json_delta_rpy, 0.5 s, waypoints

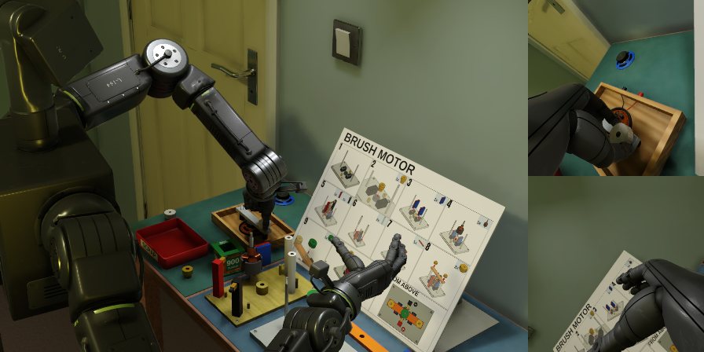R 505 -221 250, 42 89 16, 90 -43 1, 81, tips 13 -10 103, 18 89 104, 3 90 105, -11 90 102, -24 88 86. L 537 207 53, 1 0 -100, -34 -94 -1, 10, tips 11 -23 104, 13 -54 105, 6 -37 53, -8 -36 47, -19 -35 43. Base. Camera -98 -1059 884, 40 80 -45, 90 -45 0

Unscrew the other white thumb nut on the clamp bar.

{"right": {"position": {"x": 0.6, "y": 0.3, "z": -0.3}, "rotation": {"roll": -0.1, "pitch": 0.1, "yaw": 0.0}}, "left": {"position": {"x": 0.0, "y": 0.1, "z": 0.8}, "rotation": {"roll": 0.0, "pitch": 0.6, "yaw": -15.7}, "grip": 0.19, "thumb": {"thumb_x": -0.2, "thumb_y": 3.7, "thumb_z": 0.2}, "index": {"index_x": 0.0, "index_y": -3.4, "index_z": 0.2}, "ring": {"ring_x": -0.1, "ring_y": -0.1, "ring_z": -0.1}, "little": {"little_x": 0.3, "little_y": 0.0, "little_z": -0.1}}, "base": {"forward": 0.1, "left": 0.0, "turn_left": 0.0}}
